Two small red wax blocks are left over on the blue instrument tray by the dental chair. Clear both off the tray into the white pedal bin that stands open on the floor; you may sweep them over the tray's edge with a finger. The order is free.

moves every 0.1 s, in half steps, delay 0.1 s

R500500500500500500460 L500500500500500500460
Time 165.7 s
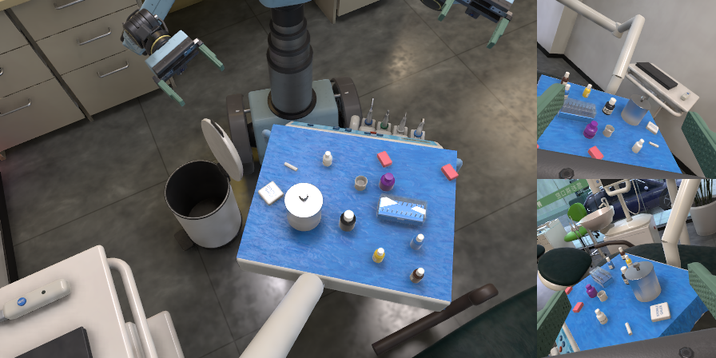C562 R449689410569513429428516433110e384731499 L593680432449508415416474548110e609730528

R513504494503500502460 L501510491506496497460
R532508484509500508460 L502526478519490491460
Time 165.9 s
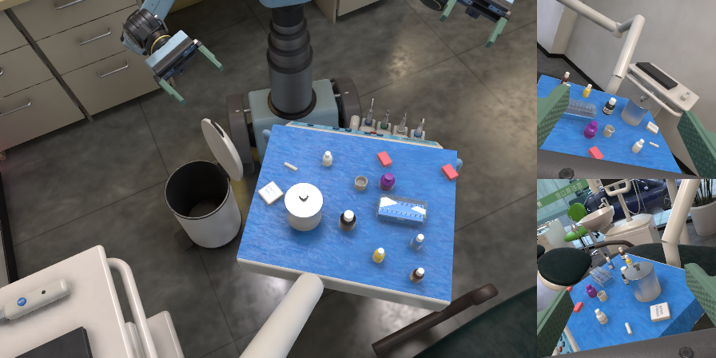C562 R450689410569515429428516433090e384730497 L593681431450511414415474546087e610730528

R554516476514500515461 L503538467526486487464
R572524473518498520500 L502542464529484487500
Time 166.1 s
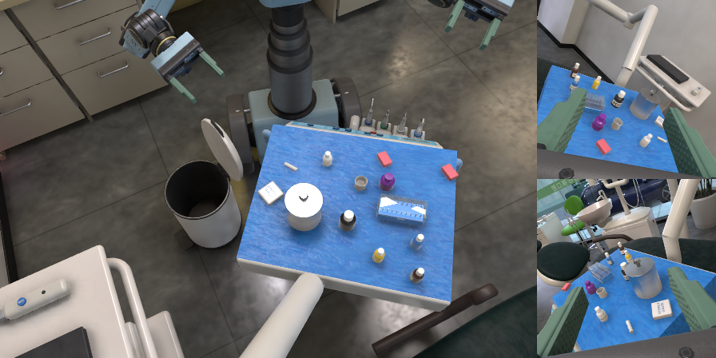C562 R456691408568522430427516433061e384728490 L594685427455522413412474539070e614726528

R584530475522500522500 L503544463529482487500
R589534478523502523500 L503548463527482486500
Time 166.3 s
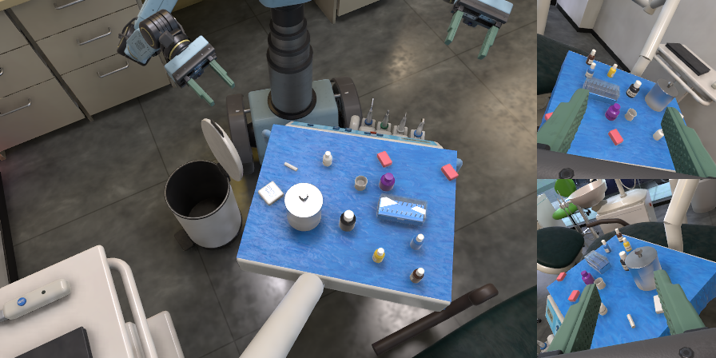C562 R465694405566533433426515434051e387726479 L594690423462533414408474530054e618721527

R592538482524502526500 L503550463525482485500
R591538484523502528500 L505548461526480483500
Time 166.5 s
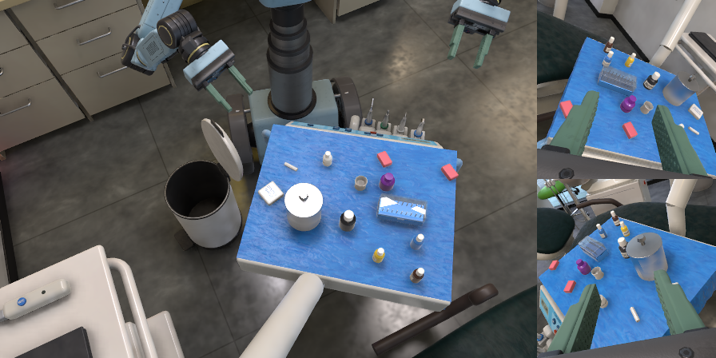C562 R475698403562545436424513436051e395724467 L594696419470544415405477522051e620718524

R588538489523504528500 L505548461525480482500
R586540493521504527500 L505550461524480484500
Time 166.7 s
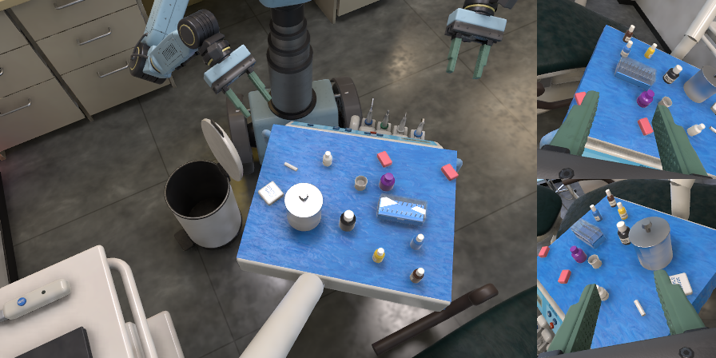C562 R485703401555557439422510438051e405722457 L595701415480553418402482512051e622714519

R585540494519506527500 L505552461523478485500
R586540495518510529500e596468440 L505552461521478484500
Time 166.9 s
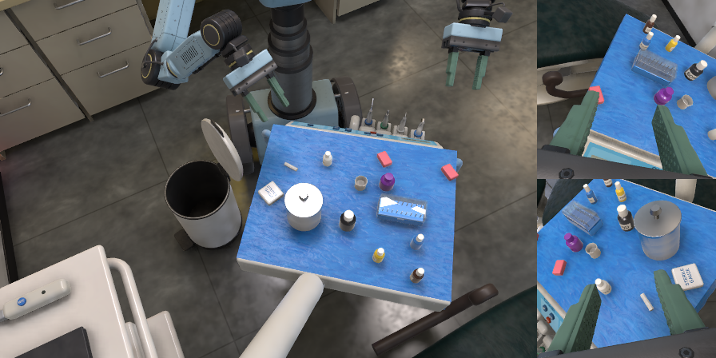C562 R494707401547567442420506441051e415720450 L596707410490561422401487502051e621713513

R587542498514514524500e576456445 L505554461521478484500
R587544498505518515500e561450455 L503554460519476483500
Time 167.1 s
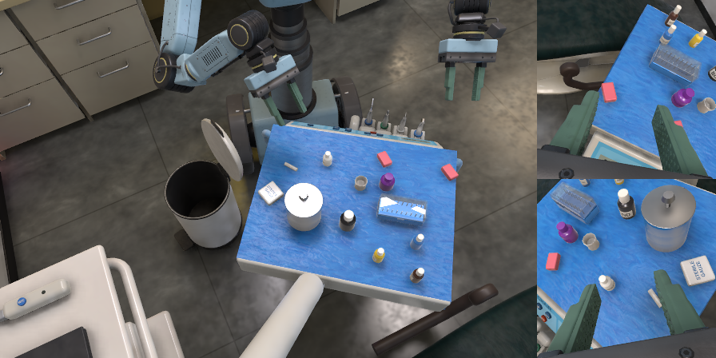C562 R504712401537574444416501445051e424715444 L596713406500568426400493493051e619714506

R585546497499520506500e554456464 L502558457516472484500
R586548500494516499500e552464475 L503562455514470488500
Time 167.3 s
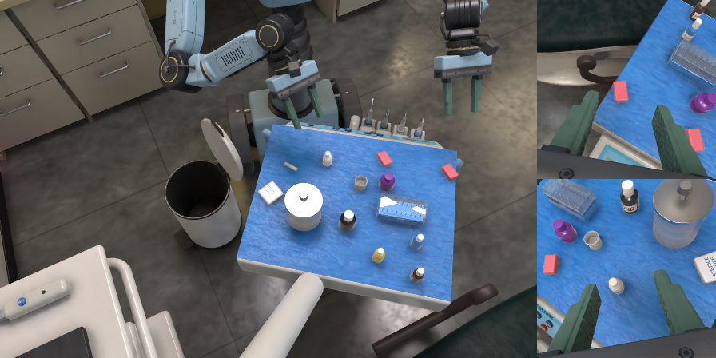C562 R513717400530575441412498452051e431710440 L597719401512572432402500483051e615715499

R589552503491512495500e551468481 L500566453507470492500
R589552503491510492500e556468484 L495566453497472498500e462522470
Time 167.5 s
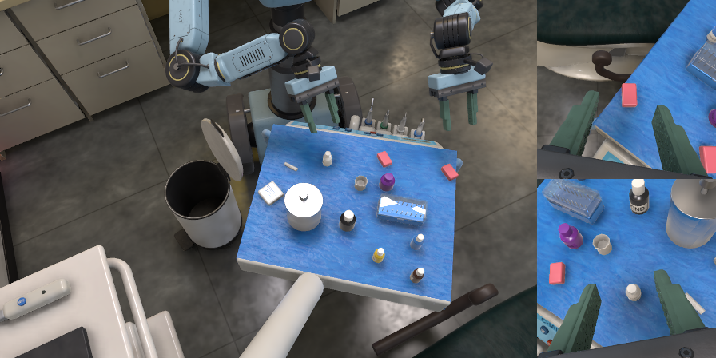C562 R523722401528573437410497457051e437706438 L597726396522574436404504472051e610718494

R586550504493508491500e559466486 L494562459492476502500e480510483
R580546506495506492500e563464488 L494550466489484503500e494500490
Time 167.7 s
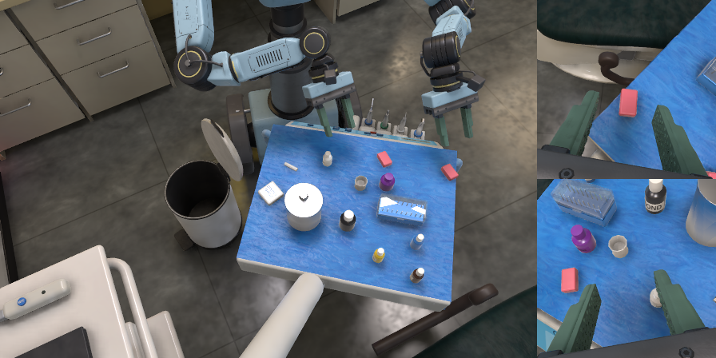C562 R532728401527570434408498460051e444702436 L596733392528572437407503462051e608719491

R569540506496504495500e558468492 L494532478491492504500e500498496
R554532506498502496500e549476499
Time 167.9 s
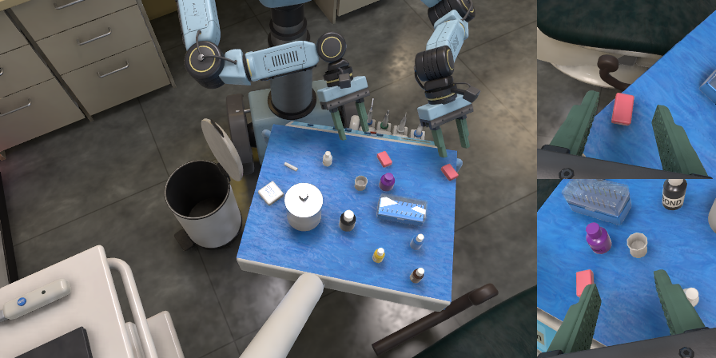C562 R540732402527568432407499462051e450699436 L596737389529570435409500459051e608719491

R535518504498502496500e530486501
R512506503499500497500
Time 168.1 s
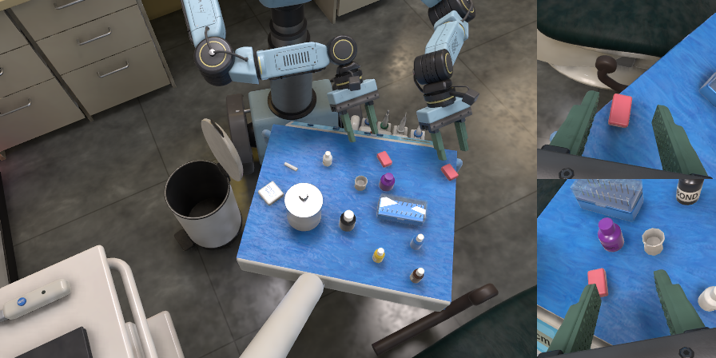C562 R544734402527567431407499463051e454697436 L596737389529570435409500459051e608719491

R502502501
hold
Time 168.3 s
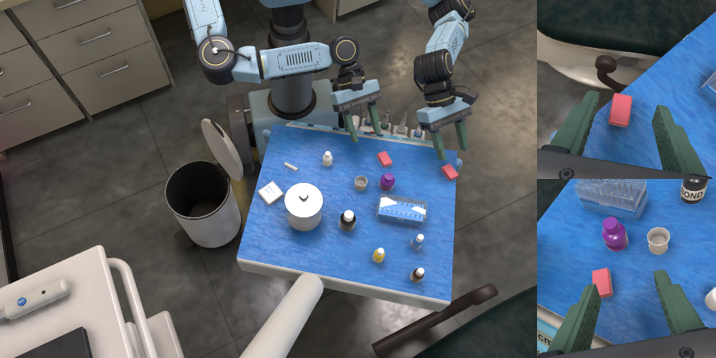C562 R544735402528567431407500463051e454697436 L596737389529570435409500459051e608719491

hold
L502512492
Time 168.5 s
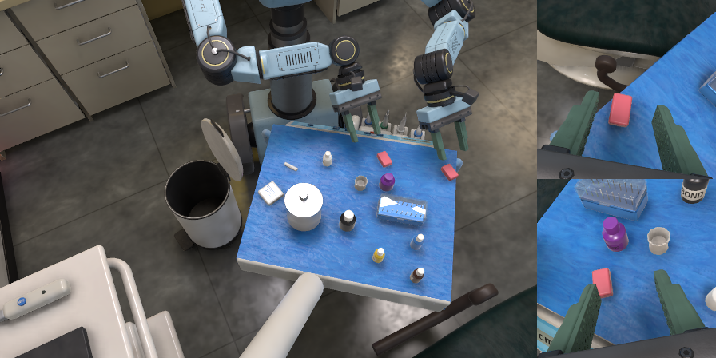C562 R544735402528567431407500463051e454697436 L596737389529570435409500459051e608719491

L507528481
L509544477
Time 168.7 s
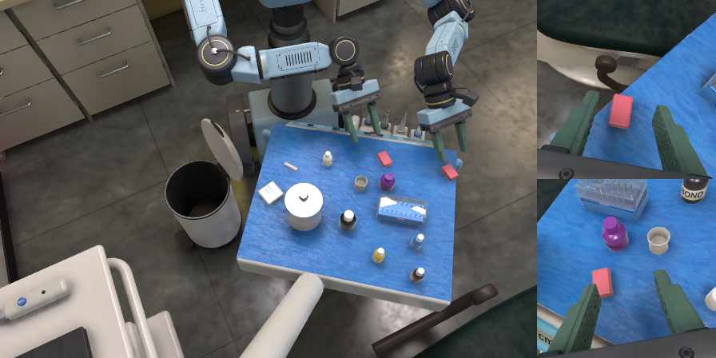C562 R544735402528567431407500463051e454697436 L596740387529570435409500459051e607719490

L508556479500498500488e491504495
L505554487e499496497
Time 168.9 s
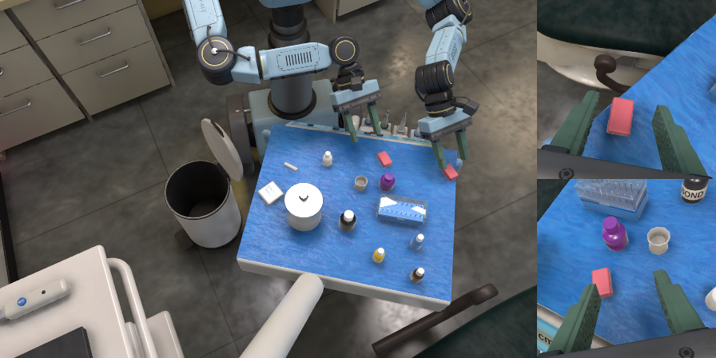C562 R544735402528567431407500463051e454697436 L597746385529570435409500459044e606720490

L502540492e505494499
L501524498e506496501
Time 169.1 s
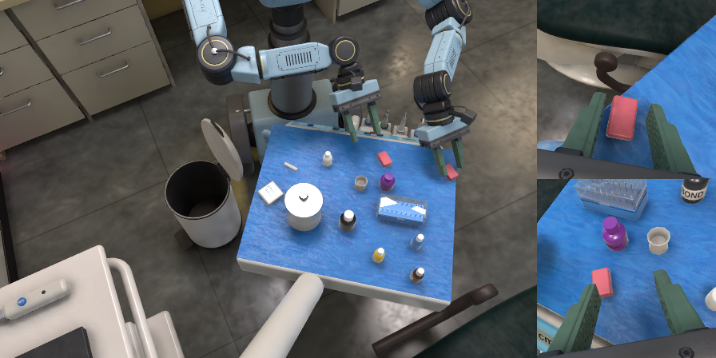C562 R544735402528567431407500463051e454697436 L598751384530570435409500458039e606719490

L500510500
hold
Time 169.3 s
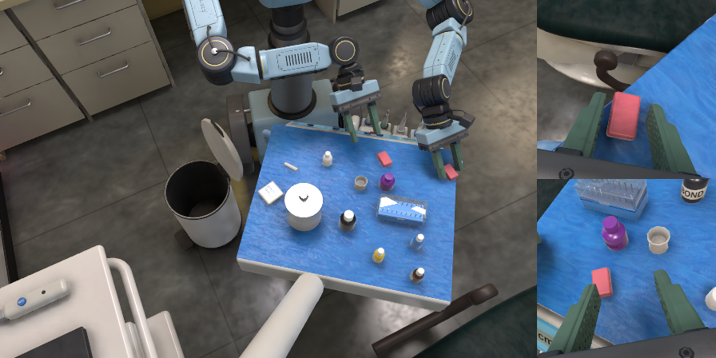C562 R544735402528567431407500463051e454697436 L598752384530570435409500458039e606719490

L500500500500500500481
hold
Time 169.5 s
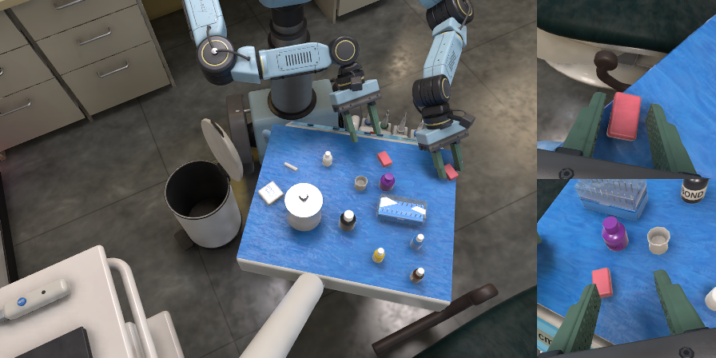C562 R544735402528567431407500463051e454697436 L598752384530570435409500458030e606719490

hold
hold
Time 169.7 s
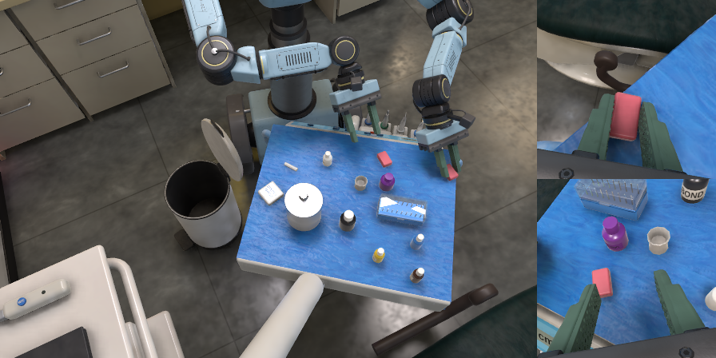C562 R544735402528567431407500463051e454697436 L598752384530570435409500458024e606719490

hold
L502486501500500500494
L502466501
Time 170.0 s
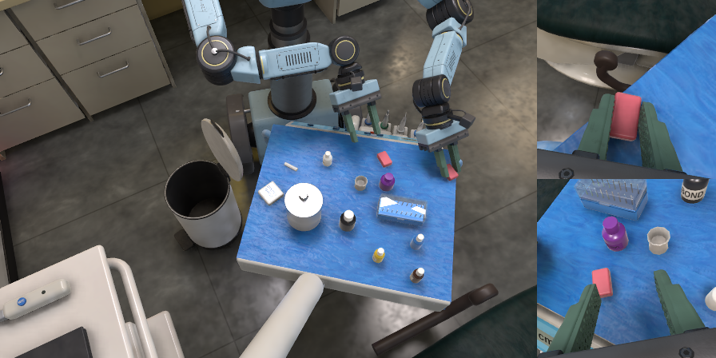C562 R544735402528567431407500463051e454697436 L598751384530570435409500458024e607719490

R512506495e512492500 L503442502
R529516487e530482501 L505426503
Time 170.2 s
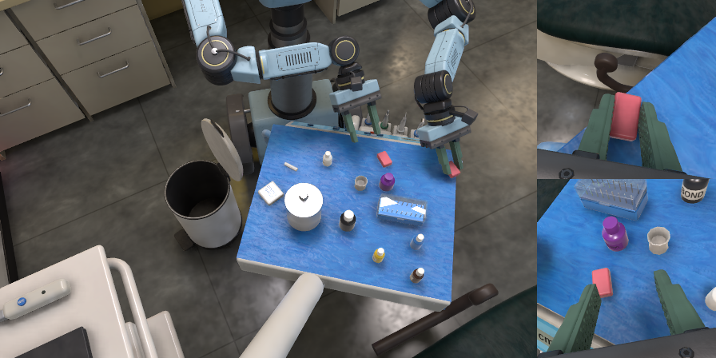C562 R545735402528567431407500463051e455696436 L598745384530570435409500458023e608717489

R545526478e548474505 L505426503
R556532472e560478512 L505438503
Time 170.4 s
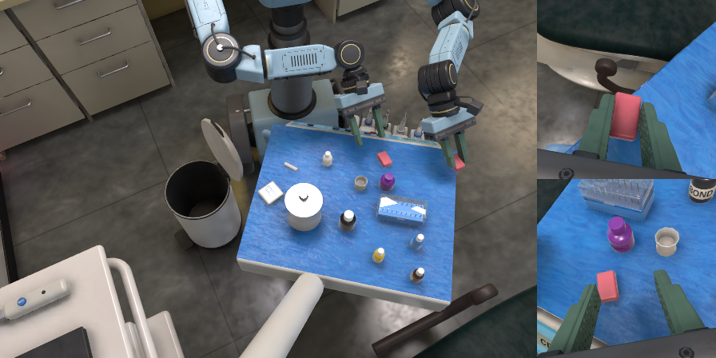C562 R550738400527567431407500463051e460694436 L599737384530570435409500458023e610714488

R549542476500498500500e556500519 L503460499
R535556484500498500488e542516523 L501484498
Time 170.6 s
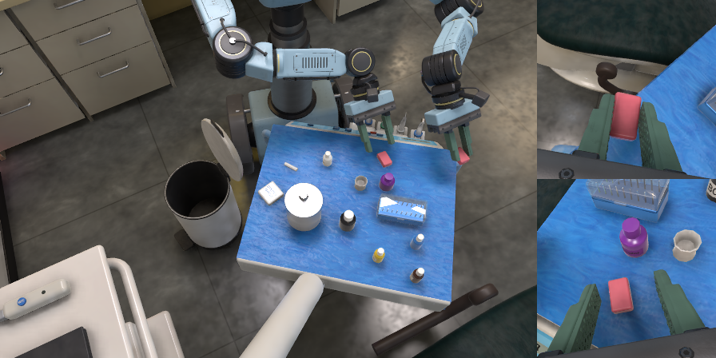C562 R556743397528567431407500463051e467693439 L599732384530570435409500458023e610712487

R518556492e529516517
R508544498
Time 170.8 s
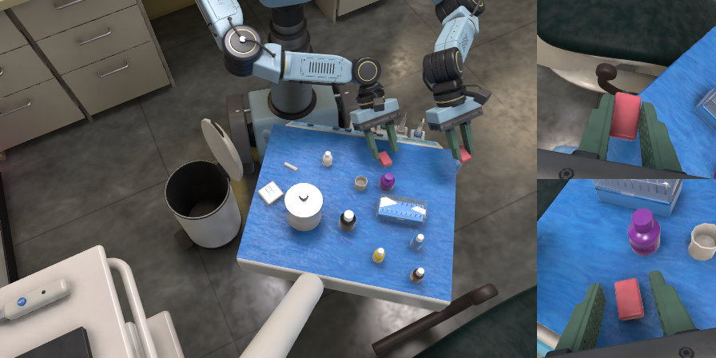C562 R558749396528567431407500462039e470695441 L599732384530570435409500458023e610712487

R500528500
hold
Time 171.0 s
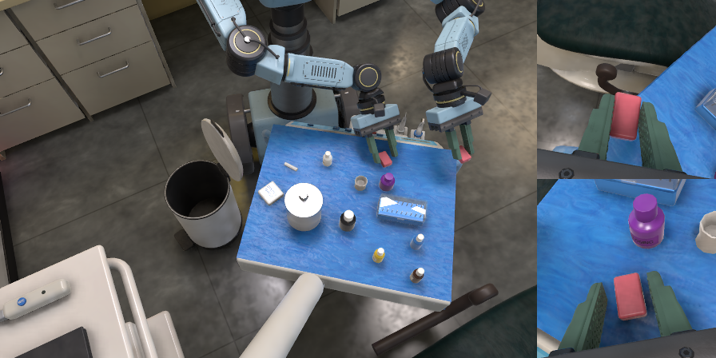C562 R558752396528567431407500462039e471696442 L599732384530570435409500458023e610712487

hold
R502498501500500500481
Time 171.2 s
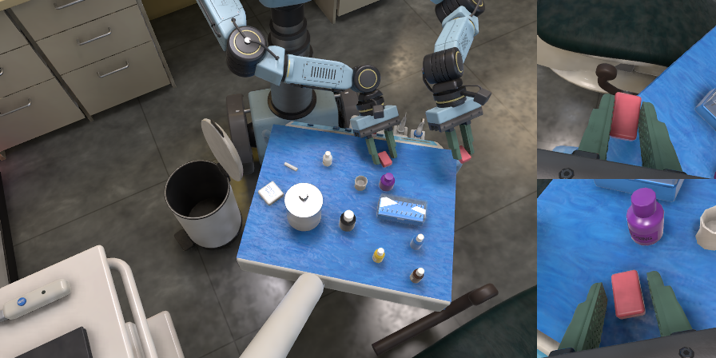C562 R558752396528567431407500462039e471697442 L599732384530570435409500458023e610712487

hold
R500500500
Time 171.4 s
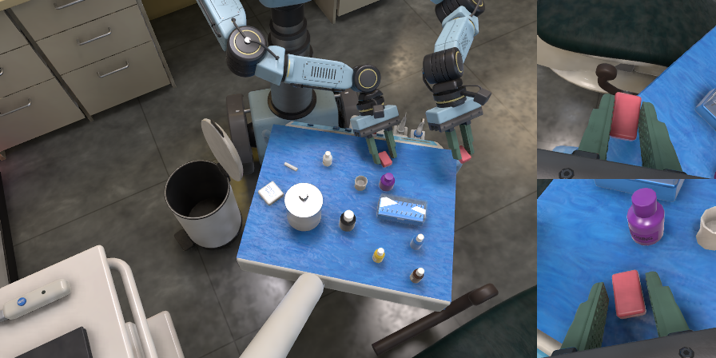C562 R558752396528567431407500462024e471697442 L599732384530570435409500458023e610712487

hold
hold
R500488500500500500494
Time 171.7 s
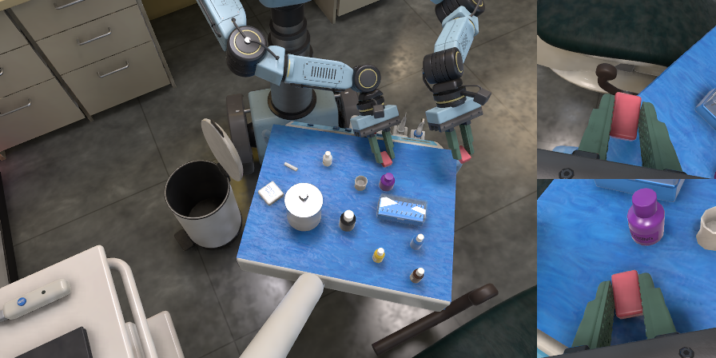C562 R558752396528567431407500462024e471697442 L599732384530570435409500458023e610712487

R497468501
R489450503
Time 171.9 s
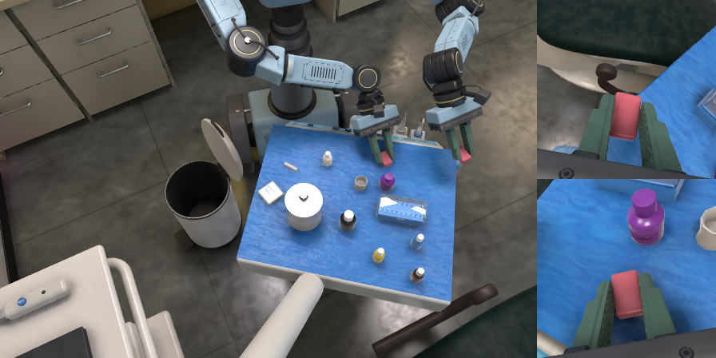C562 R558750396528567431407500462024e470695441 L599732384530570435409500458023e610712487

R477442507
R468444507
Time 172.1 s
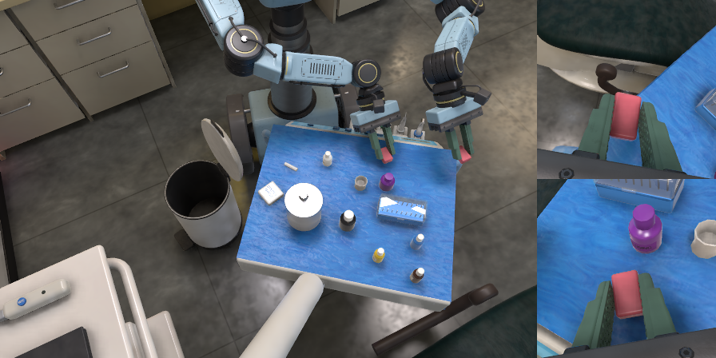C562 R557744396528567431408500462024e467692438 L599732384530570435409500458023e610712487

R466456506
R476474505
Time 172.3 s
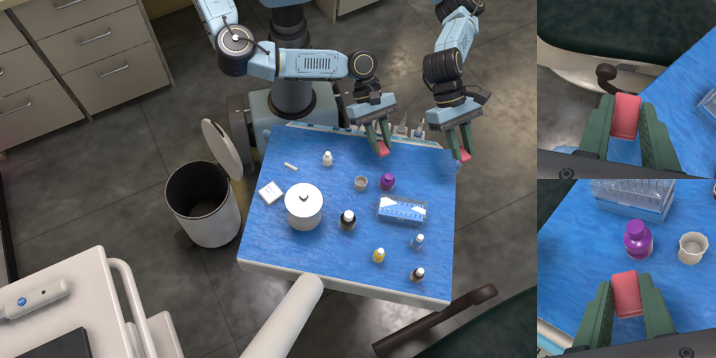C562 R553739397528567431408500462024e462689436 L599732384530570435409500458023e610712487

R489490503
hold
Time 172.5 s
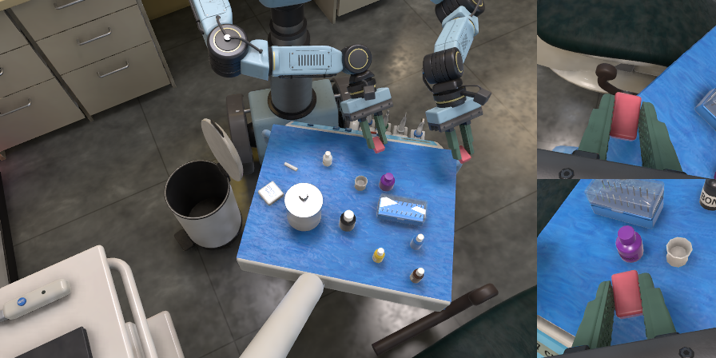C562 R551736397528567431408500462024e461689435 L599732384530570435409500458023e610712487

R500500500
hold
R483496501
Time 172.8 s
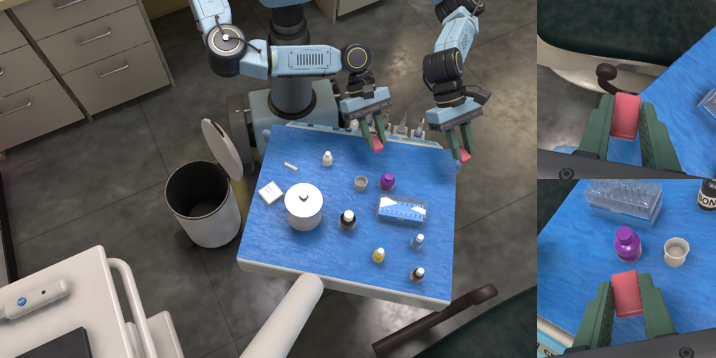C562 R550736397528567431407500462024e461689435 L599732384530570435409500458023e610712487

R456488504
R427482506501498498500
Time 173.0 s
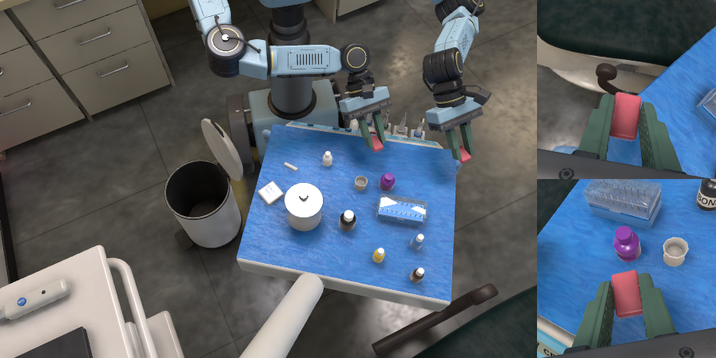C562 R548736398528567431408500462024e456688434 L599732384530570435409500458023e610712487

R409480509503496499500e400480480
R397480509503496499500e390476486
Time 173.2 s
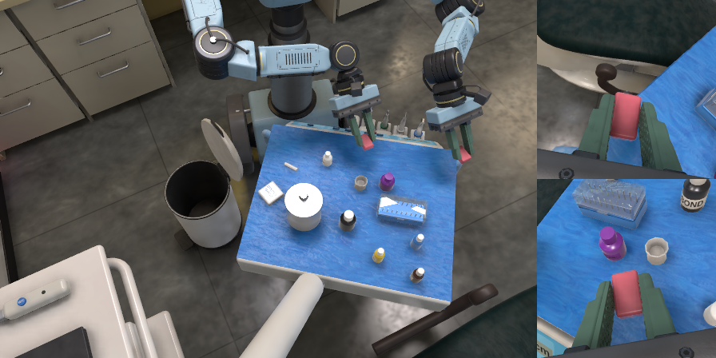C562 R539733398529567432408501461024e446686432 L599732384530570435409500458023e610712487

R394484510503496499500
R392492510503496499500
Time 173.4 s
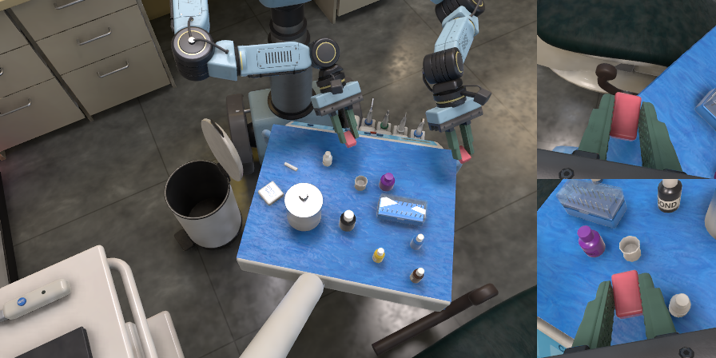C562 R527731399531567433409501459024e433685431 L599732384530570435409500458023e610712487

R393498509503496499500
R393504509504494500500e388488524 L486496504500504500500
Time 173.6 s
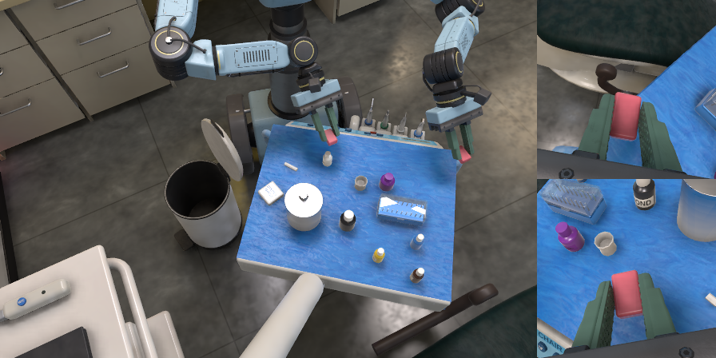C562 R516730400532568434409502458024e420684432 L599732384530570435409500458023e610712487

R392510510504494500500e389488534 L467492508500510500500
R393518511504494500500e393492544 L448488513500516500500
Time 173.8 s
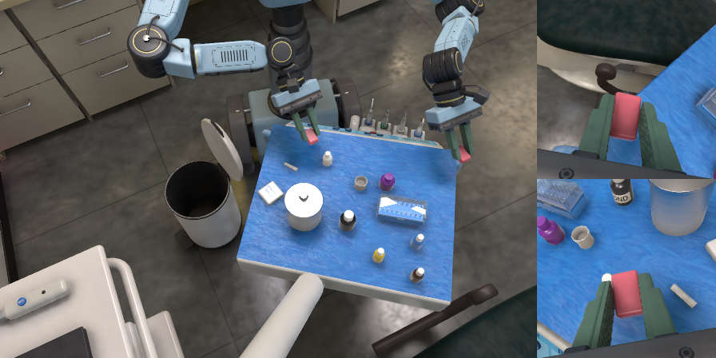C562 R504731401534569436410503456024e408683436 L597731385528570434408500460023e610712487

R396526511506494501500e398494551 L434486517500518500500
R398534512505494503500e405498558 L424484518502520501500
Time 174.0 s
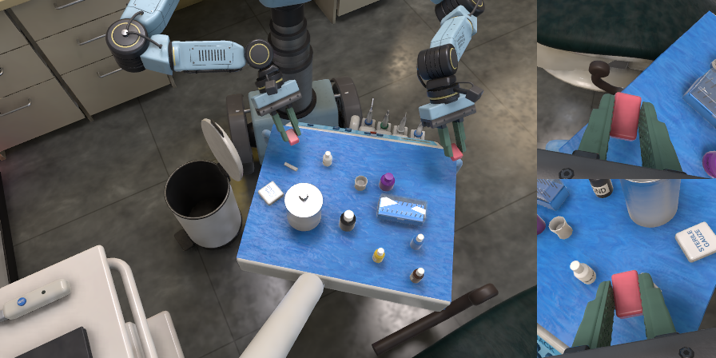C562 R492733402535570438411504454024e396682441 L591730386524570433406500466023e610713487

R400540513505494503500e411498564 L419482519502522501500
R402548512505494503500e422498565 L416482520500524500500
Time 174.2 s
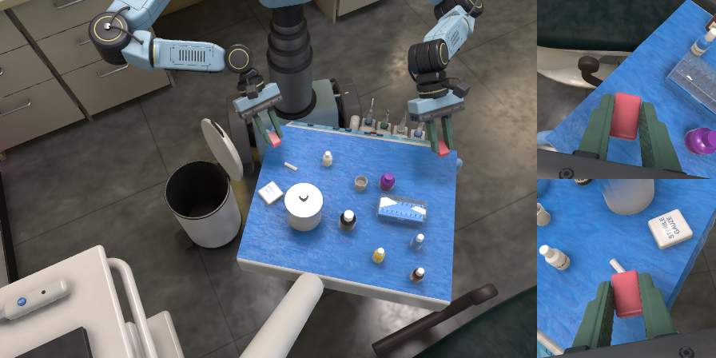C562 R481737404536572440412504452024e386682448 L582728388518570431404500474023e609713486

R406554514507494504500 L417486523500524500500
R410560514507494504500 L418488521500522500500
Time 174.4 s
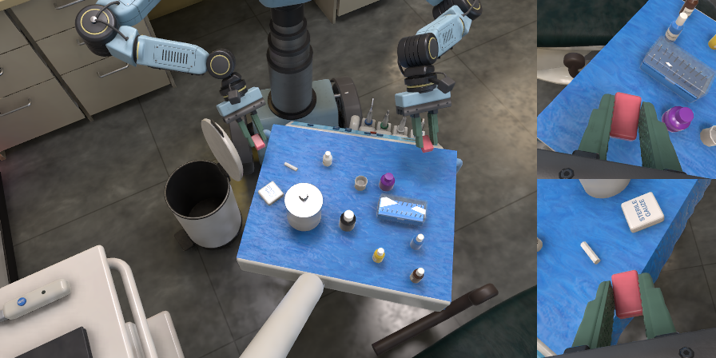C562 R470743405536573442413504450024e379682455 L573726390512570430402500483023e608713485

R412564515507494504500 L418490521500522500500
R415568517509494505500 L417490523502522501500
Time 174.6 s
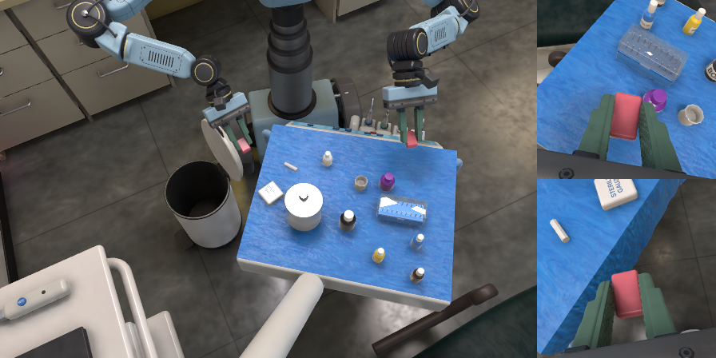C562 R461749406537575445415504448024e373682462 L564725393506570429400500491023e606714483

R419572519509494505500 L417492523502524501500
R422574519509496505500e478498533 L418496521500524500500
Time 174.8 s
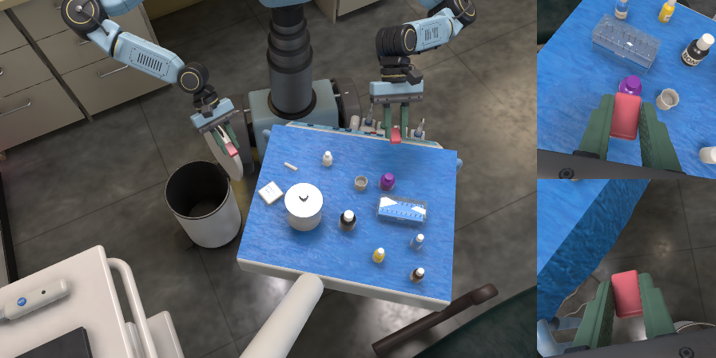C562 R452757408537577448416504446024e369683467 L554724395500571429400499500023e603715481

R423578520509496505500 L415498522500522500500
R428580520508494507500 L416502525500522500500
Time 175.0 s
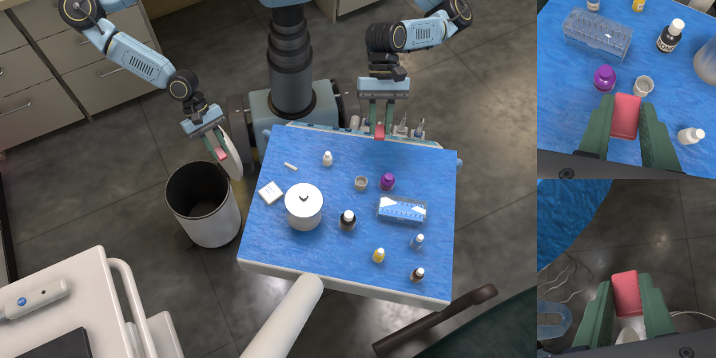C562 R443765410536580451417504445024e368683470 L545724397494571429400500508023e600716479

R430584524509494508500 L417506523500524500500
R435586524509496508500 L419512524499524502500
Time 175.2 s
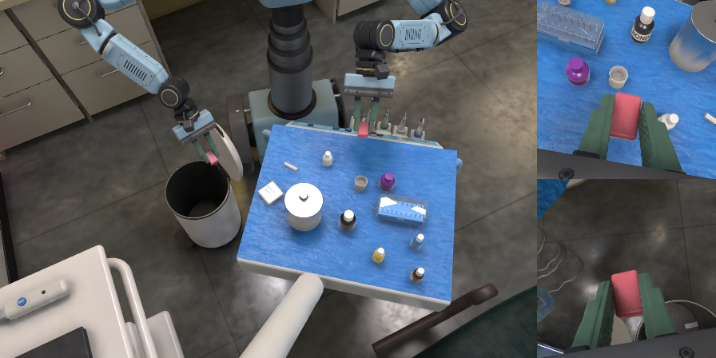C562 R435774413535582455418504443024e367684472 L536724400488570430401500517023e597717477

R437588523509496508500 L419516524499524502500
R439588524509496508500e507534504 L421524523500522500500
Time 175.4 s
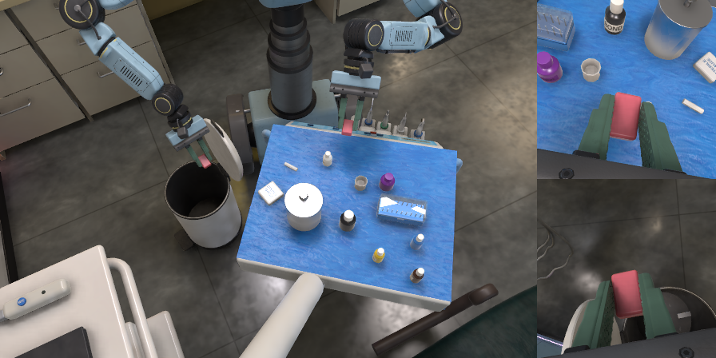C562 R428784415534584458419504442024e367686472 L527725402481570431403499526023e593719476

R442590524508498507500e509540505 L424532523500522500500
R445594526508498507500e515540495 L432542520500522500500
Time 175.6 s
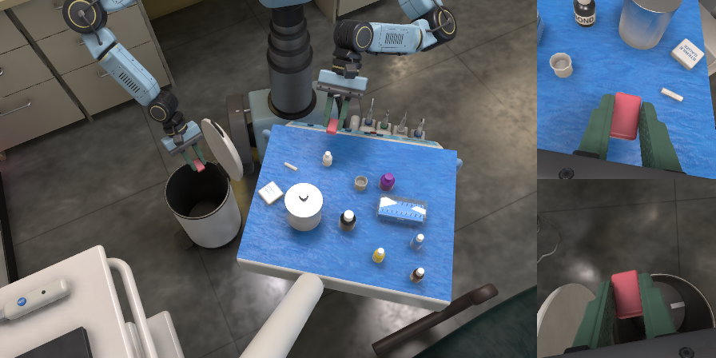C562 R421794418532587462419503441024e368691473 L518728405476570433406500534023e590720476

R451594524508496507500e519546491 L443550518500520500500
R455596525509498508500e525550489 L458552512500516500500
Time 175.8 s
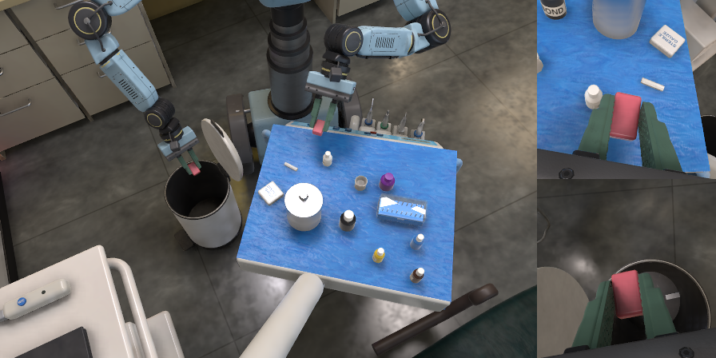C562 R416804420530588464420503440024e370696471 L511733407470570435409500541023e588723476

R460598525508498507500 L473552507499512502500
R464600525508498507500 L486552504499510502500
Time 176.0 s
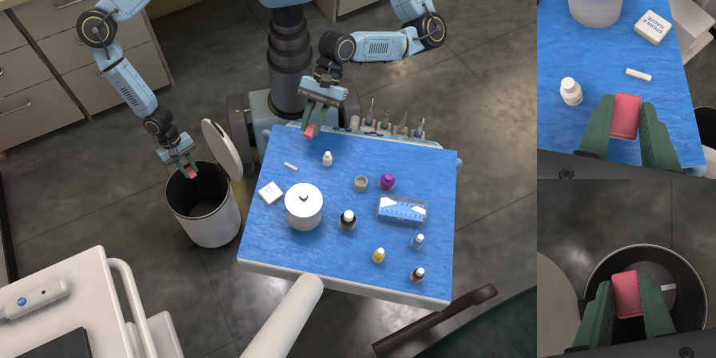C562 R411815423528590467420503439024e374702470 L507739408467570437411500546023e587725478

R467602525508500507500 L495548501500506500500
R473596521506500506500 L497538501500504500500
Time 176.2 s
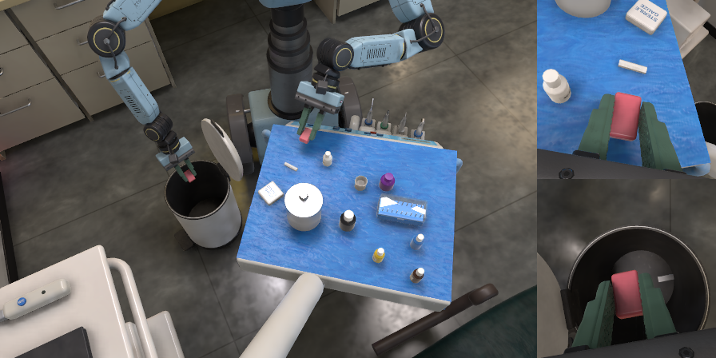C562 R407826426526592470421503439024e380709467 L506745408464570438413500549023e587726480

R480588518506500506500 L500532500
R486572512503500506500 L503524499
